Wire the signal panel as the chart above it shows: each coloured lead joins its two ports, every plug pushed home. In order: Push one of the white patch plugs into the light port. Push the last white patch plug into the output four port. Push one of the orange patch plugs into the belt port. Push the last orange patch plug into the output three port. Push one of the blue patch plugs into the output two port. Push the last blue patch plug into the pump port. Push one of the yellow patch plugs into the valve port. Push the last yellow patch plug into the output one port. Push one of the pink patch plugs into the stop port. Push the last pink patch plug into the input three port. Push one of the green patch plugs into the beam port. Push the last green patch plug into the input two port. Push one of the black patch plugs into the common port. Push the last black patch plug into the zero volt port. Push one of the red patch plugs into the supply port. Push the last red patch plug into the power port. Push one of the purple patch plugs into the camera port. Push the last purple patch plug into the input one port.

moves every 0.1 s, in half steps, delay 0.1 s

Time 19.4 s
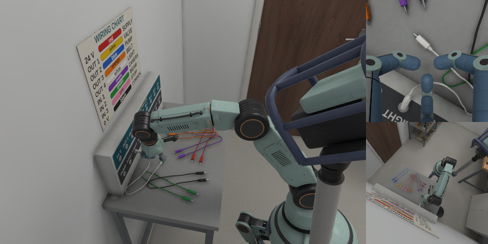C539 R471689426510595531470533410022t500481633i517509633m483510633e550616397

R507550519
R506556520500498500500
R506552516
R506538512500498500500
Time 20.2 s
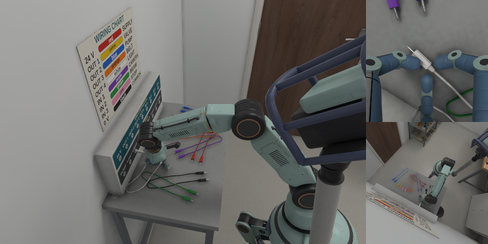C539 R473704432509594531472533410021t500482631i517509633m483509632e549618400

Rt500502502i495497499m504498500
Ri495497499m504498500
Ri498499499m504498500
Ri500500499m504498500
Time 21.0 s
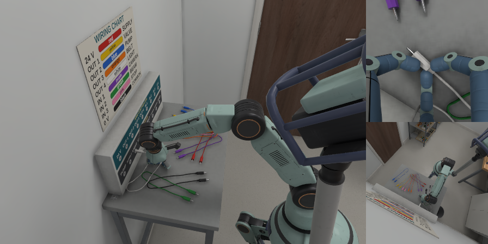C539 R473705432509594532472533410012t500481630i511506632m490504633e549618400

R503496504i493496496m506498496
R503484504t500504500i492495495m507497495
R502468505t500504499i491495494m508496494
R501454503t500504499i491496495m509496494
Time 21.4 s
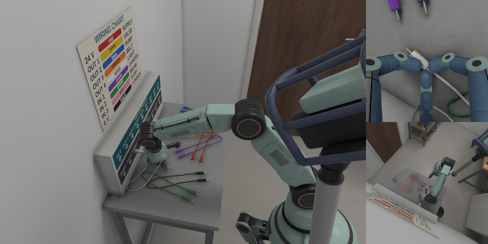C539 R474702432510594531472533410008t500484630i509504632m491503632e550617400

R500450500t500504499i491496494m510496494
R500468500t500504499i490496493m511496493
R500488500i489496493
Rt500503499m512496492
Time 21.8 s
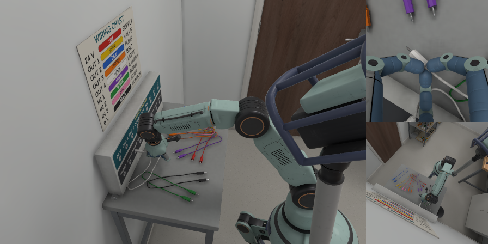C539 R474694432510595531472533410005t500487629i509503632m491503632e552616399

Ri488495493
R500498500501502503500t500502500m512496492
R506482501498516508500i488496492
R514464502498534514500t500502500
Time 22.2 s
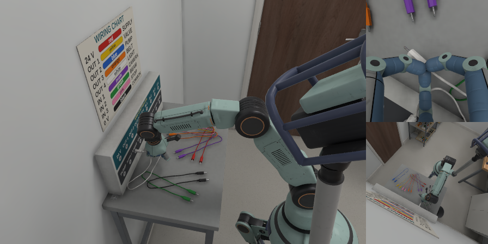C539 R474694432509595531470532410002t500490628i509501633m492501633e553615399

R517462506498548519500i487496492m513496492
R517470506496556522500t500502500
R519474507493560523500m513496491
R521476508494560522500t500503499i487496491m514496491
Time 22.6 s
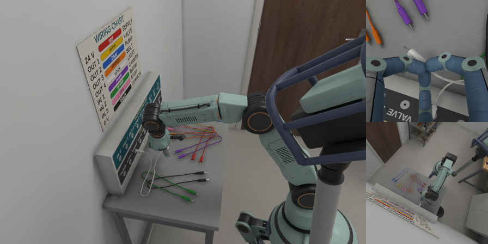C539 R477686433505596526435523428002t500490629i509501633m492501634e559610400

R520478509494560522500
R518480509492560521500
R517478510492560521500t500504499m514496490
R517480510492560521500i486496490
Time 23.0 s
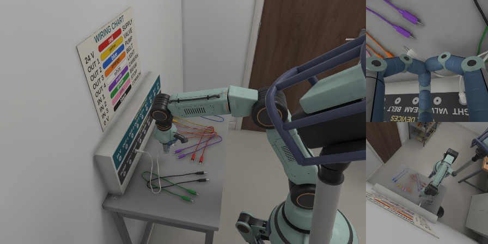C539 R481681435499598520407507465002t500490630i509501634m492501634e566606401

R517480510491560520500
R516482512489560519500
R516482514489562519500
R514482513489562519500
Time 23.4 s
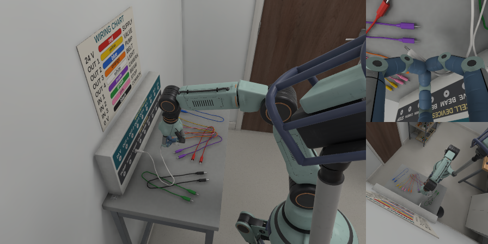C539 R485677437492599515401491510001t500491630i509501634m492501634e572603401

R514484513488560516500
R511484514488560516500
R510486516488560516500
R509486513485560517500
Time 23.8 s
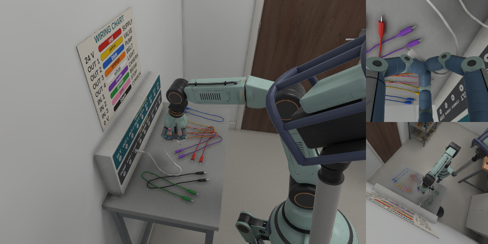C539 R487674440486598512418481554001t500491630i509501634m492501634e577601400

R508486515485562517500
R507486514485560517500
R506488516483560516500
R504488515482560516500
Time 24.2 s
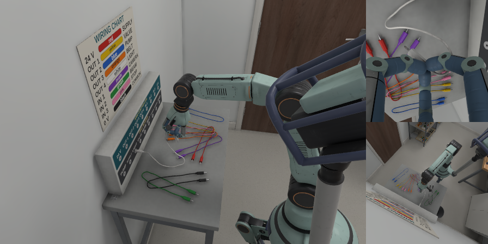C539 R489671443477597509454481587001t500491630i509501634m492501634e581600400

R501488516482560516500
R499488515482560516500
R499490515480558515500
R497492516478558514500
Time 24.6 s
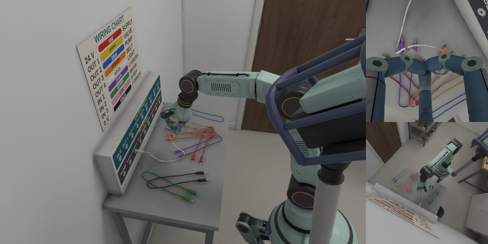C539 R489668447470595507500492600001t500491630i509501634m492501634e583599399

R494492517478558514500
R492492516477558516500
R490492515477560516500
R489494515477558516500
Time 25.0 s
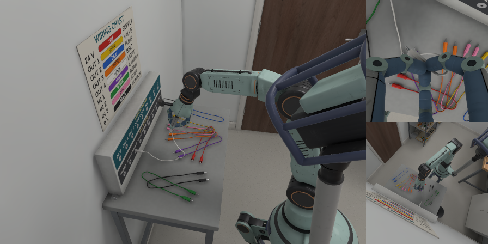C539 R487666450462592506543511589001t500491630i509501634m492501634e584599400

R484494515475556515500
R482494516473558516500
R480496515474556517500
R477498516473556516500
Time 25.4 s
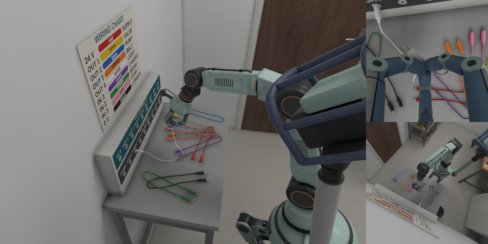C539 R483665454455589507574533559001t500491630i509501634m492501634e583599400

R473498516473556516500m515495490
R469498514471556515500
R465498512470554517500
R460500514472552518500t500504498i485495490
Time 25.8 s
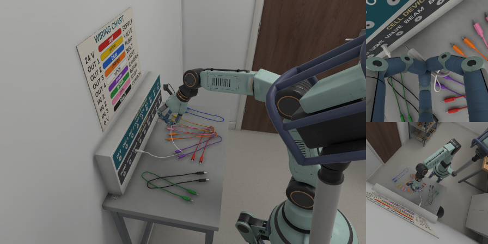C539 R477665457448585509585550515001t500491630i509501634m492501634e580600402

R456504513478540514500
R457506511485524508500m515495489
R472502507493512506500
R490500502i485495489
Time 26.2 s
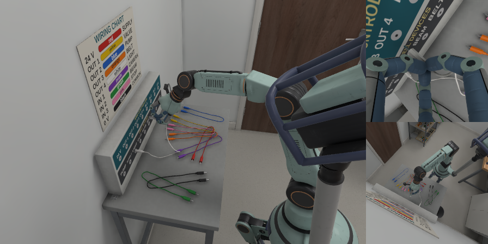C539 R468665460444582510581557485001t500491631i508501635m492501635e575603405

R500498500500500500500
hold
R500502500
hold
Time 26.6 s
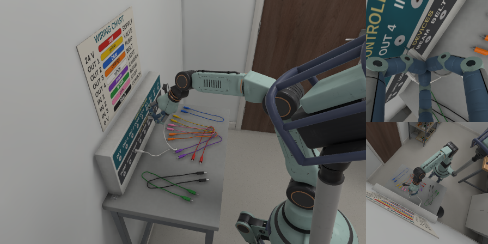C539 R467665460444582511581557484001t500491631i508501635m492501635e575603405

hold
hold
hold
hold
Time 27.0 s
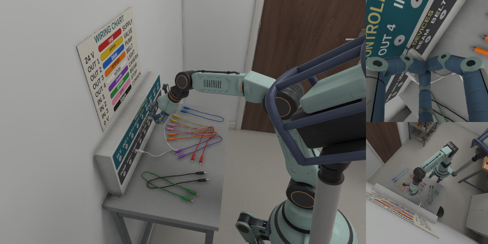C539 R467665460444582511580557484001t500491631i508501635m492501635e575603405

hold
R489496504498502495500
R481492507498504490500
R482500505499502493500
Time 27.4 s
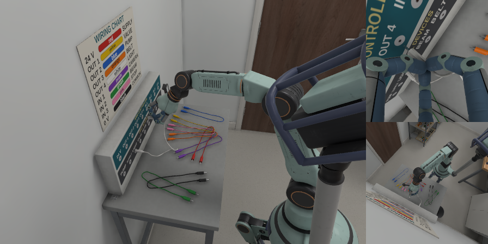C539 R466665460446584510582555483001t500491631i508501635m492501635e572605407

R490504498
R495506496
R495506496
R494502499
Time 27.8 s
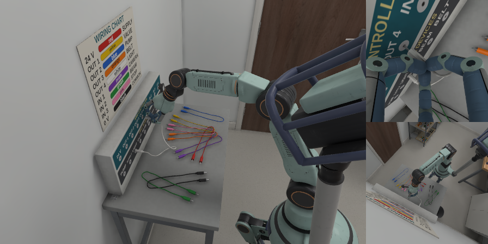C539 R464666460448585511583553483001t500491631i508501635m492501635e570606407

R492498503
R492498503
R494500504
R495500502
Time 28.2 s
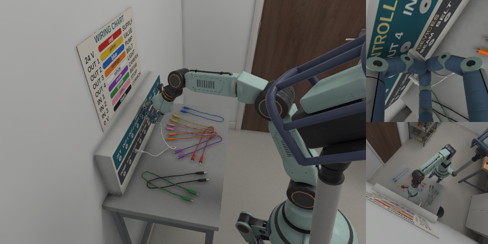C539 R463665460448585511583553483001t500491630i508501635m492501635e569606408

hold
hold
hold
R492502503503500508500
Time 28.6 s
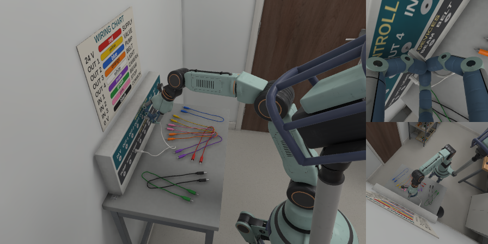C539 R463665460448585511583553483001t500491630i508502635m492501635e569606408

R488502503503500517500t500504497
R483500503504500524500
R476500504507500528500
R473500505507500523500
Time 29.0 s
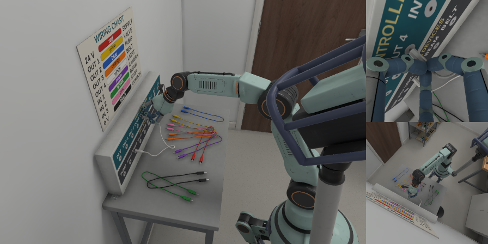C539 R461665461437577512575564484001t500492630i508504635m492503635e573604406

R472502507503500517500
hold
R480504504t500502499
R495504502
